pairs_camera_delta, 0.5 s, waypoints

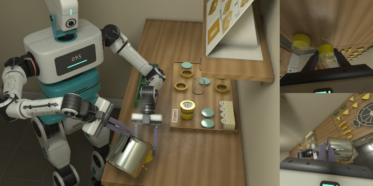R -48 140 1432, 68 40 62, -46 89 -7, 6. L 22 255 1642, -6 99 -12, 100 5 -8, 66. Base. Camera 1290, -1 -79 -61

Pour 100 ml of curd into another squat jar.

R: position x=-1 y=-3 z=-1 rotation rx=+0.1 ry=+0.2 rz=-0.2 grip=-6 | L: position x=+0 y=-2 z=+0 rotation rx=-0.1 ry=+0.0 rz=+0.0 grip=-10 | base forward=+0 left=+0 turn_left=+0.0
